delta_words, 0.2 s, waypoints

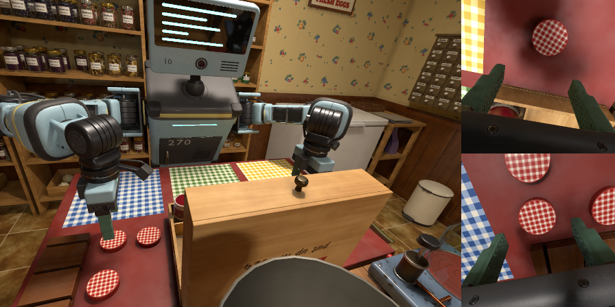R -232 391 381, 0 100 0, 33 0 -94, 76. L 253 363 534, -1 100 0, 34 0 -94, 76. Base. Camera 468, 5 45 89, 99 -11 0

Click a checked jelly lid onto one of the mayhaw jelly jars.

R right 0 L right 28 down 22 away 1 tipaway 0 B500500500
